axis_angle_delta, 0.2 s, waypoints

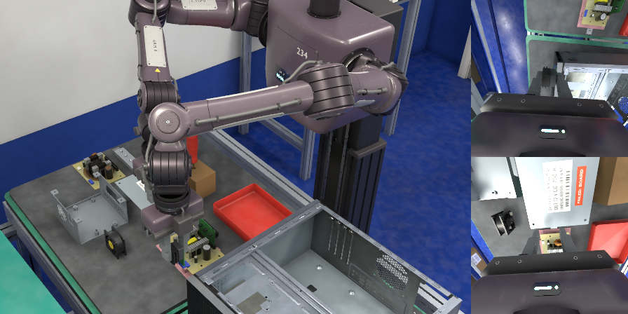R 486 -70 126, -1 -1 -100, -100 -7 1, 41. L 620 253 276, 0 0 -100, -100 -7 0, 28. Base. Camera 1034 1040 1183, -46 -65 -61, -83 56 2

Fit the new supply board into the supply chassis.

right position: -0.6 5.5 -0.6; rotation: 0.85 -0.49 0.18 0.2
left position: 0.0 0.1 0.0; gripper: 1.6
base: 0.0 0.0 0.0
